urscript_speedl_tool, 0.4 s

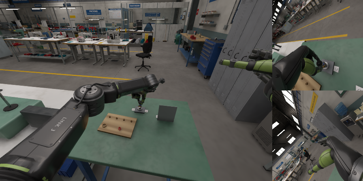R 292 90 305, -32 -2 95, 94 -11 32, 96, tips 15 -12 123, 21 106 124, 4 106 125, -13 107 122, -28 104 102. L 25 456 572, -2 100 -1, 54 0 -84, 11, tips 15 -28 125, 16 -63 126, 7 -45 69, -10 -41 62, -21 -40 56. Base. Camera 538, 0 54 84, 100 0 0

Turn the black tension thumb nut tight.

speedl(in_tool([0.000, 0.000, 0.000, 0.00, 0.00, 0.00]), a=5) # right
rq_move(0) # right
set_thumb([0.000, 0.000, 0.000]) # right
set_index([0.000, 0.000, 0.000]) # right
set_middle([0.000, 0.000, 0.000]) # right
set_ring([0.000, 0.000, 0.000]) # right
set_little([0.000, 0.000, 0.000]) # right
speedl(in_tool([0.000, 0.000, 0.000, 0.00, 0.00, 0.00]), a=5) # left
rq_move(255) # left
set_thumb([-0.017, -0.007, 0.000]) # left
set_index([0.016, 0.007, 0.000]) # left
set_middle([0.000, 0.000, 0.000]) # left
set_ring([0.000, 0.000, 0.000]) # left
set_little([0.000, 0.000, 0.000]) # left
set_base([0.000, 0.000, 0.000])
